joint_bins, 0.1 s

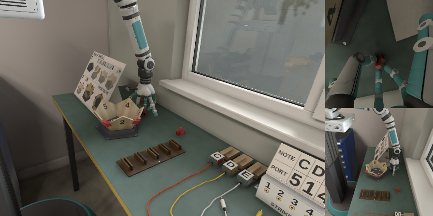R joints -1 84 73 -1 22 -14, 605 9 36, 0 0 -100, 96 27 0, 28, tips 0 -22 146, 113 -37 129, 13 18 147, -13 17 146, -112 -37 129. Torso joints 986. Base. Camera 50 -834 486, 58 71 -40, 79 -60 7

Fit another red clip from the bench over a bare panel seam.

128 128 128 128 128 128 42 128 129 128 128 128 128 128 127 128 129 127 128 128 128 128 128 128 128 128
